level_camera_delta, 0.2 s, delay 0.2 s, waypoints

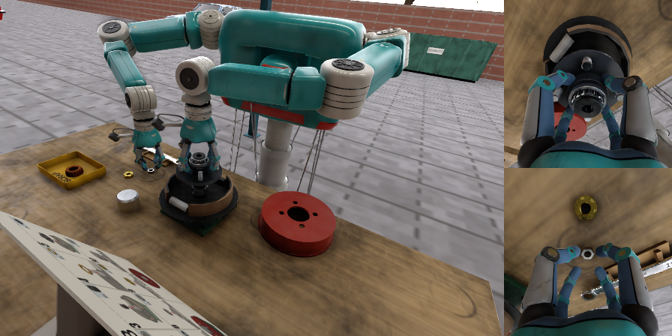R -289 454 711, 0 100 0, 33 0 95, 35, tips 0 -24 123, 24 0 123, 0 24 123, -24 0 123. L -100 339 547, 1 100 0, -85 0 53, 52, tips 0 32 123, 34 0 123, 0 -33 123, -32 0 123. Base. Camera 488, 5 53 85, 100 -9 0

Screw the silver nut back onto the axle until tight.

R501499500499500500499t500500500i501500501m500499500r500500500 L501508501500499500485t501479492i470503487m509526489r520503492 B499500500
